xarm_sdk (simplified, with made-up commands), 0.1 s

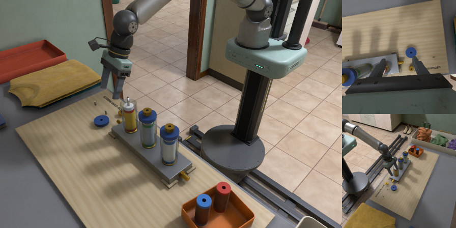R 802 -62 185, 38 -3 -93, -7 -100 0, 72. Base. Camera 1173 619 688, -54 -56 -63, -73 69 1
arm.set_servo_cartesian([802.4, -61.6, 184.9, -180.0, -22.1, -4.2])
arm.set_gripper_position(558)
base.move(0.0, 0.0, 0.0)

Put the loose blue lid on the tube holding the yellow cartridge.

arm.set_servo_cartesian([812.4, -93.8, 147.9, -179.8, -21.1, -4.3])
base.move(0.0, 0.2, 0.0)
